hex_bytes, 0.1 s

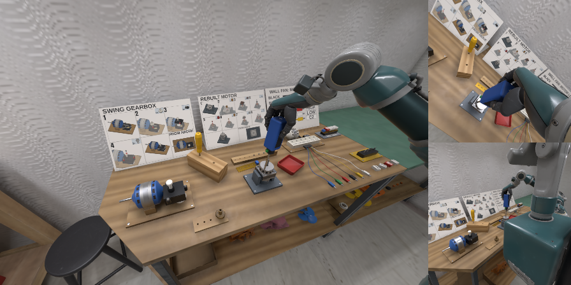R 197 239 391, -2 100 0, -46 -1 89, 36, tips 16 21 125, 20 71 125, 4 72 126, -13 66 122, -27 67 109. Base. Head -9 36. Camera 1362, 0 59 81, 100 0 0

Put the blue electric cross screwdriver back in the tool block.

80383E7E97FE7F58CEC8C800800800800800800800800800800800800800800800800800800800800
